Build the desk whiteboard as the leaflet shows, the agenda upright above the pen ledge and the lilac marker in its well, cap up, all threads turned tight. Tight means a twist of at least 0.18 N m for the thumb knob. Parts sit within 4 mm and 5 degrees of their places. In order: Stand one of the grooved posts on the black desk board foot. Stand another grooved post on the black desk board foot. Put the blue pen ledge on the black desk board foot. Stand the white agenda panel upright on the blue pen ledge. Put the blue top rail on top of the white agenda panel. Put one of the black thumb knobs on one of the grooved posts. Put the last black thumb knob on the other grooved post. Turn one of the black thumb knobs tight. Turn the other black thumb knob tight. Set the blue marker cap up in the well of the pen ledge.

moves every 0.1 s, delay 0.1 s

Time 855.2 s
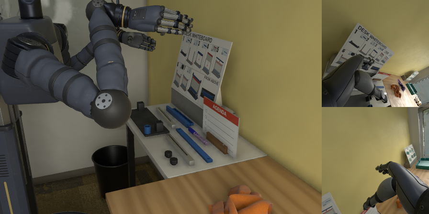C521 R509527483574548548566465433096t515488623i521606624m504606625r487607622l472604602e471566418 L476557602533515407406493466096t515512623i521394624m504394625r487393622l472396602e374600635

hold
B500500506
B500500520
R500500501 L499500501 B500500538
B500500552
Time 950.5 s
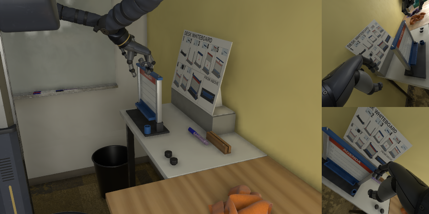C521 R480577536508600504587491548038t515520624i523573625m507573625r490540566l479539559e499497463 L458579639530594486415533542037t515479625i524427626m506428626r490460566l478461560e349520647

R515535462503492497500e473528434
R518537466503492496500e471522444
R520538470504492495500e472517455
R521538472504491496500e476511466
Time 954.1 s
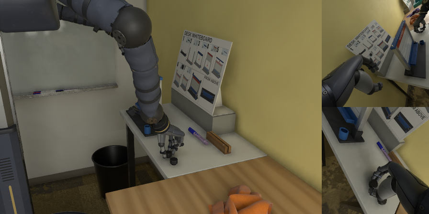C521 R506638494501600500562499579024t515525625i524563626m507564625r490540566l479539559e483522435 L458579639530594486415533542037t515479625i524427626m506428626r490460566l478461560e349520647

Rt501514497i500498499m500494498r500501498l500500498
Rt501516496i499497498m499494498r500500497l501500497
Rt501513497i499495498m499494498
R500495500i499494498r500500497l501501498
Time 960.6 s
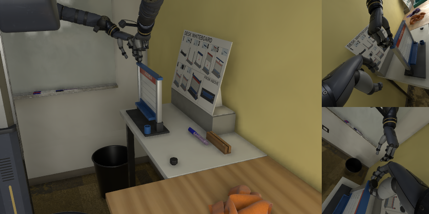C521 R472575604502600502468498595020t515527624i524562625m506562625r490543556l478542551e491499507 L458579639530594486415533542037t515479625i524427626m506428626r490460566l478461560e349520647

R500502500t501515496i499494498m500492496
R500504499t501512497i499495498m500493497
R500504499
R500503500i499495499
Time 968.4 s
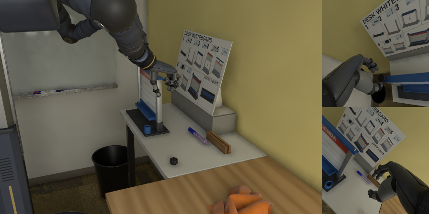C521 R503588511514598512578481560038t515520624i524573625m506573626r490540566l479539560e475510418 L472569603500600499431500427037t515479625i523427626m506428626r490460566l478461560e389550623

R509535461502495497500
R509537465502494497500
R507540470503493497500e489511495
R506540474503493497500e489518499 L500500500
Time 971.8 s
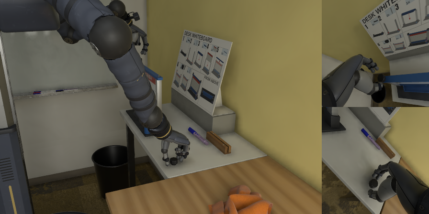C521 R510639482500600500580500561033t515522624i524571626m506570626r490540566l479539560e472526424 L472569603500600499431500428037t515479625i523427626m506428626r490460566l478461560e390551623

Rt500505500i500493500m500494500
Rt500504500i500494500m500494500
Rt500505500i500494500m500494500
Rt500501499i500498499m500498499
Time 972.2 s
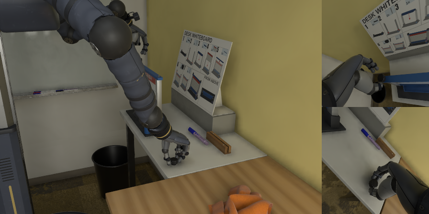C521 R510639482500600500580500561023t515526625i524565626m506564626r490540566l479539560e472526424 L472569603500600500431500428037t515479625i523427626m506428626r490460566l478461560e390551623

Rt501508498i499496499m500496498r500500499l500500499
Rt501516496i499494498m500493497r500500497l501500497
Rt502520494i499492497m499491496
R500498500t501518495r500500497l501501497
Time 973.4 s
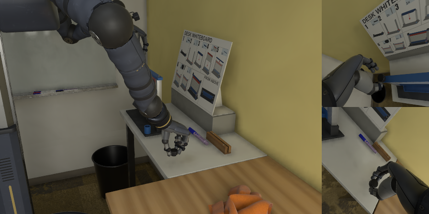C521 R510630482501600500580499561019t515528624i524562625m506562625r490541557l479540553e473519420 L472569603500600500431500428037t515479625i523427626m506428626r490460566l478461560e390551623

R500497502
R498490509500499500500
R496480517500497500500r500502499l500501499
R495469526499495500500
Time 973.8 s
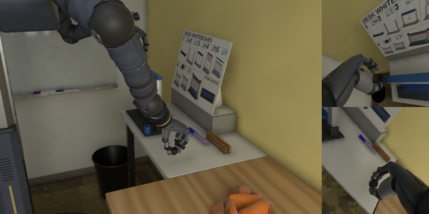C521 R510627485500600500579499562019t515528624i524562626m506562625r490542557l478541552e475516421 L472569603500600500431500428037t515479625i523427626m506428626r490460566l478461560e390551623

R494463533499495500500
R493461535500494500500
R493460535500494500500e514480508
R494460534500494500500e515480511
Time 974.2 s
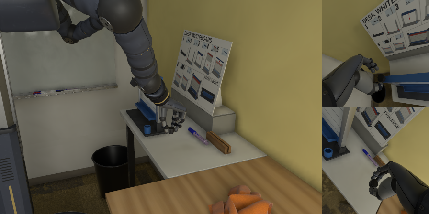C521 R507613497501600500574500567019t515528624i524562626m506562625r490543556l478542551e479510422 L472569603500600500431500428037t515479625i523427626m506428626r490460566l478461560e390551623

R494460535500494501500e514481512
R493461535500494501500e514482514
R493461535500494500500e515480516
R493461535500494500500
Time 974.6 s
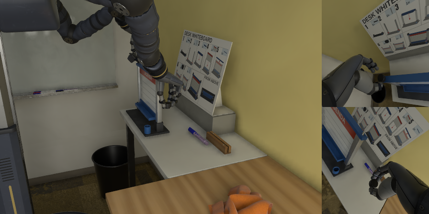C521 R504595512501600500568500573019t515528624i524562626m506562625r490543556l478542551e485502427 L472569603500600500431500428037t515479625i523427626m506428626r490460566l478461560e390551623

R493461536500493500500
R493461537500493501500
R492464537500494501500
R490471539500493500500e514483530
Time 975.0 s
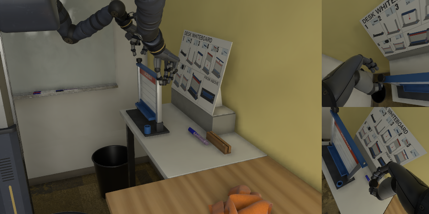C521 R501576530500600500559500581019t515528624i524562626m506562625r490543556l478542551e493491439 L472569603500600500431500428037t515479625i523427626m506428626r490460566l478461560e390551623

R489479537500493500500e513485533
R492491526500495500500
R495501514500497500500
R498504505
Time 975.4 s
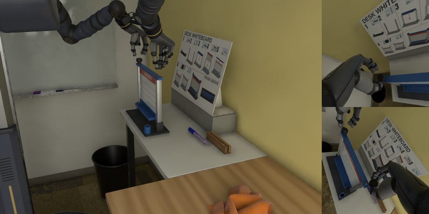C521 R497569543500600499552500585019t515528624i524562626m506562625r490543556l478542551e496488449 L472569603500600499431500428037t515479625i523427626m506428626r490460566l478461560e390551623

R500503500
hold
hold
Ri498490497m501492497
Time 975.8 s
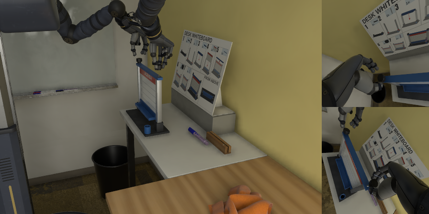C521 R496570544500600500551500586019t515528624i524562626m506562625r490543556l478542551e497489450 L472569603500600500431500428037t515479625i523427626m506428626r490460566l478461560e390551623

hold
Le501496504
Le504485516
Le507475525
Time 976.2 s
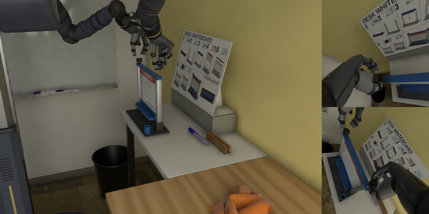C521 R496570544500600500551500586020t515528624i524562626m507563626r490543556l478542551e497489450 L472569603500600499431500428037t515479625i523427626m506428626r490460566l478461560e391548626

Le508471527
L500500501500500500500e509469525
Le510468523
Le510468520
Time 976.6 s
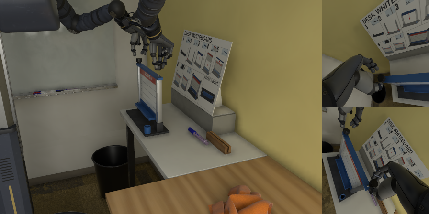C521 R496570544500600500551500586020t515528624i524562626m507563626r490543556l478542551e497489450 L472569603500600500431500428037t515479625i523427626m506428626r490460566l478461560e393538635

Le510468517
Le510468515
Le511468513
Le512467511
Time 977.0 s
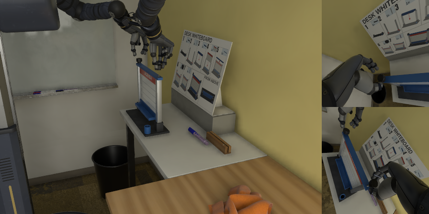C521 R496570544500600500551500586020t515528624i524562626m507563626r490543556l478542551e497489450 L472569603500600500431500428037t515479625i523427626m506428626r490460566l478461560e398524643

Le512466509
Le512467506
Le509475504
hold
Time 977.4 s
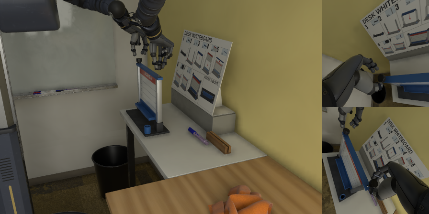C521 R496570544500600500551500586020t515528624i524562626m507563626r490543556l478542551e497489450 L472569603500600500431500427037t515479625i523427626m506428626r490460566l478461560e403510646

hold
hold
R500503500t503518495 L499503500
R500507500 L499506500
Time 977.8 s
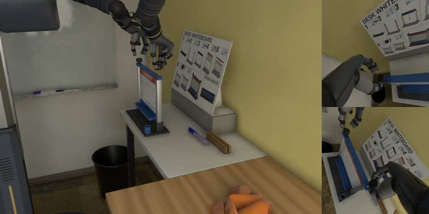C521 R496570544500600500551500586020t515528624i524562626m507563626r490543556l478542551e497489450 L472569603500600500431500428037t515479625i523427626m506428626r490460566l478461560e404507647

R500510500 L500507499
R500511500500499500500t502516495i499492497m499493497 L500506499
R500508500t501513497i499493498m499494498 L499506500
L499507500
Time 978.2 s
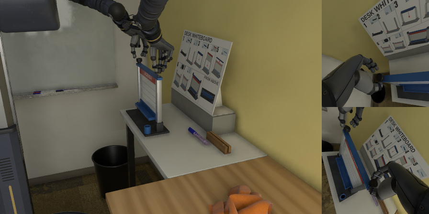C521 R497574544500600500551500586020t516528624i524562626m507563626r490543556l478542551e497491451 L472572603500600500431500428037t515479625i523427626m506428626r490460566l478461560e404508646

R500502500 L499507500
R500504500 L499506500
R500504500 L499506500
R500503500 L500506500e502499499
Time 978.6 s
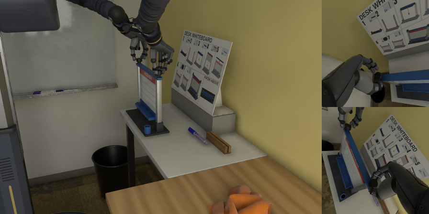C521 R497576544500600500551500586020t516528625i524563626m506563626r490543556l478542551e497493451 L472575603500600500431500428037t515479625i523427626m506428626r490460566l478461560e404510646

L500504500
hold
hold
hold
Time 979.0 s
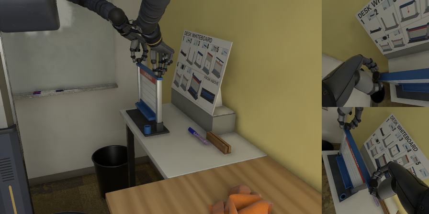C521 R497576544500600500551500586020t516527625i524562626m506563626r490543556l478542551e497493451 L472576603500600500431500428037t515479625i523427626m506428626r490460566l478461560e404510646

R499501500500508500500 Lt500490500i500508500m500509500
R500501500500518500500 L500500500500501500500t500488500m500512500
R500501500500533500500t502515496e501519514 Lt500494499i500508499m500506499
R500502500500548500500t502516495i498492497m500493497 L500500500500505500500i500503499
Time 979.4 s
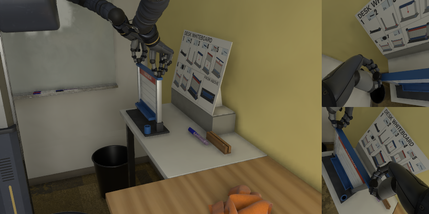C521 R497577544500600500566500575020t515527625i524562626m506563626r490543556l478542551e497496452 L472576603500600500430500428022t515472625i524434626m507435626r490460566l478461560e404510646

R500502500500554500500t503518495i498491497m500492497e502525539 L500500501500525501500t500492498i500505499m500504498r500500499l501500499
R500501500500555500500t503519495 L500500501500545501500t501486496i499507498m500507498r500500497l501500497
R500501501499555499500e497525545 L499500501500553500500t501486496e466477518
R499501500499551499500 L498500500499553500500t501484495i499508497m499507497r500500497l501500497
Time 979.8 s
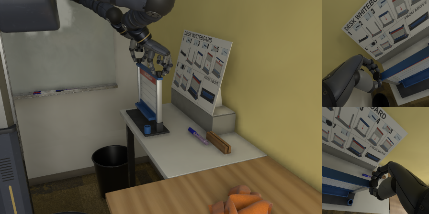C521 R497577544500600501600500494020t515528624i524562625m507563626r490543556l478542551e497509471 L472576603499600501403499476020t516471624i524435626m507436625r490460564l479461557e394503652

R499501500499533500500 L499500500499545500500t500483495i499509497m499508497r500500497l501500497
R500501499499513500500 L501500500499536500500r500500497e496478504
L501500499499531500500r500500497l500500498e507472501
R501501499 L500500499499529500500r500500497l500500498
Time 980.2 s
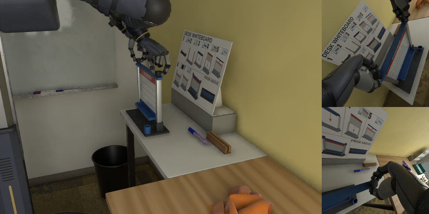C521 R496577544500600500594500465020t515528625i524562625m507563626r490543556l478542551e495514477 L472577603499600501404499529020t516470624i524436625m506436625r490460561l479461555e390496654

L500499500499525500500t501486496i498507498m500506498l500500498
L501499502500522500500t501488497r500499498l500499498
L501500501500521500500t500489497i499506499m500505498e503504499
L500500500500521500500r499499499e495522501
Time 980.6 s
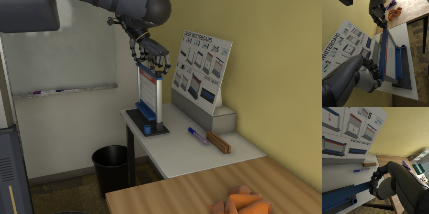C521 R496577544500600500594500465020t515528625i524562625m507563626r490543556l478542551e495514477 L472576604499600501421499562020t516471624i524435625m506436625r491460558l479460552e396486653

L499500500500521500500r499499499l500499499e493527501
Rt503518495 L500500500500528500500e500532497
Rt503514496i499493498m499493497 L500500500500539500500e511535492
Rt503516495i499492497 L500500500499547500500t500487497i499507498r500498499l500499500
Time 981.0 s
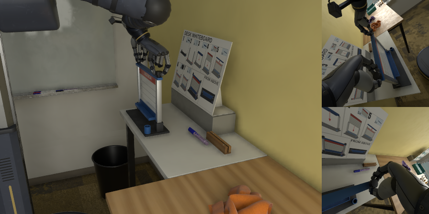C521 R496577544500600500594499465020t515528625i524562625m507563626r490543556l478542551e495513477 L472576603499600501451499587020t516471624i524435626m506436625r490459557l478459551e394497653

Rt503518495i498491497m500492497 L501500500499552500500
Rm500491497 L501500500500555500500t500486496i498508498m500507498e544506478
L501500499501556500500t500484495i498509497m500508497
L501500499501548501500t500483495
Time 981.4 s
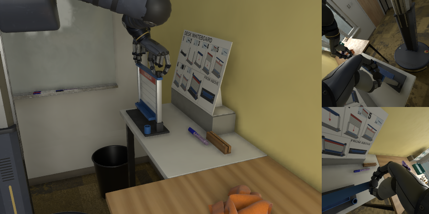C521 R497577544500600500594500465020t515528624i523562625m506563626r490543556l478542551e495513477 L472576603500600499528501596020t515471624i524435626m506436625r490457556l478458551e408505646

L501500500501526501500
L500500501
L499500502501501500500t500488496i499507498m501506498
Lt500489497m501505498
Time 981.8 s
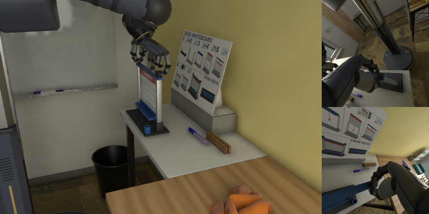C521 R496577544500600500594500465020t515528624i523562625m506562626r490543556l478542551e495513477 L472576603500600500558500581020t515471624i524436625m506436625r490457556l478458551e418505639

Li499506498
Lt500488497
hold
Re495515495
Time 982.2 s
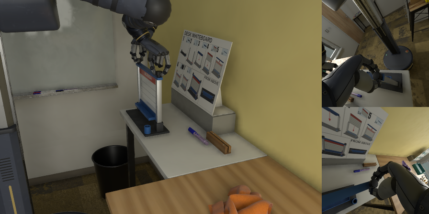C521 R497577544500600500594500465020t515528624i523562625m506562626r490543556l478542551e495513477 L472576603500600500558500581020t515471624i524436625m507436625r490457556l478458551e418505639

Re490527492
Re488529492
Re487528494
Rt502516496i499492498m500493497e486527495 Lt501490497i499505499
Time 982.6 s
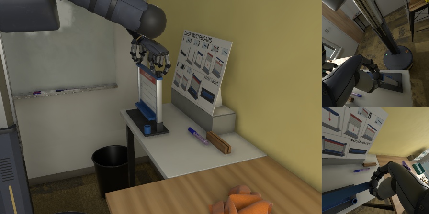C521 R497577544500600500594500465020t515528624i523562625m506562626r490543556l478542551e490525474 L472577603500600500558500581020t515471624i524436625m507436625r490457556l478458551e418505639

R499500500500498500500t501507498i500497499m500497499 L500499500500499500500t500496499i500502499m500502499
R498499500500495500500t500499500i500501500m500501500 L500500500500495500500t500501500i500499500m500499500e497496503
R499500500500479500500t500498500i500502500m500502500e507488483 L500500500500479500500t500502500i500498500m500498500e485497511
R499500500500459500500t500497500i499503500m500503500 L499500500501459500500t500503500i500497500m500497500
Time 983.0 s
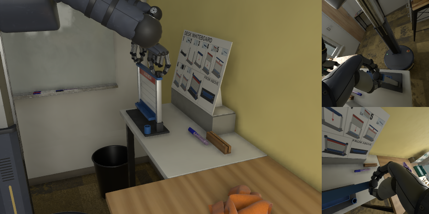C521 R496577544500600500596500472023t516526625i524564626m506564626r490543556l478542551e488529473 L472577603500600500552500586023t515473624i524434625m507434625r490457556l478458551e418505640

R499499499501448500500t500496500i500504500m500504500 L498500500500448500500t500504500i500496500m500496500e457498525
R499499499501445500500t500494500i500507500m500508500r500498503l501498502 L498499500500446499500t500505500i500495500m500495500r500501502l501502502
R499499499501449500500t500497500i500505500r500497504l500499503 L499498500500449499500r500502506l500501503
R500499499501454500500t500499500i500503500m500503500r500498507l501498506 L500499499500454499500r500501505l500502505e468487514
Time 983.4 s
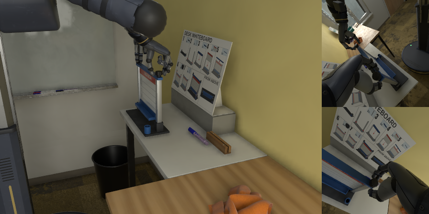C521 R496577544500600499588500547034t515521625i523570626m506570626r490542558l478541552e492519456 L472577604499600501479499598033t514477624i524429625m507429625r490458557l478459552e402504649

R501499499501459500500m500500499l500499504 L500500500500459499500r500501503l500501504e479481510
R502499500501467501500t500501500r500500504 L500500500499466499500t501500500r500500502
R501500500500472501500r500500502l500500502 L500500500499472499500r500500502l501500502
R500499500500474500500r500500502 L499500500500475500500r500500502e497488502
